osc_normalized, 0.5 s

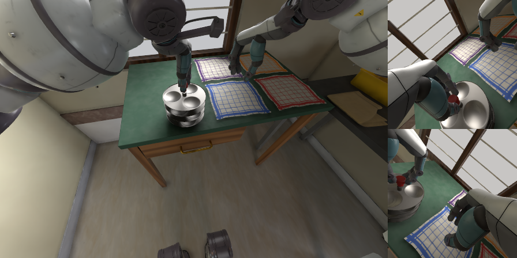R 622 -281 977, 0 0 -100, 96 26 0, 32, tips 21 32 154, 34 85 154, 9 84 154. L 628 -74 967, 0 0 -100, -96 26 0, 16, tips 21 -37 153, 34 -73 154, 9 -73 154. Base. Head -14 54. Camera 247 -17 1227, 57 -14 -81, -24 -97 0

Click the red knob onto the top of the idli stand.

[0.000, 0.000, 0.000, 0.000, 0.000, 0.000, 0.46, 0.000, 0.000, 0.000, 0.000, 0.000, 0.000, 0.000, 0.000, 0.000, 0.002, 0.002, -0.021, 0.000, 0.000, 0.000, 0.98, 0.006, -0.008, -0.002, 0.000, 0.000, 0.000, 0.000, 0.000, 0.000, 0.000, 0.000, 0.000, 0.000, 0.000]
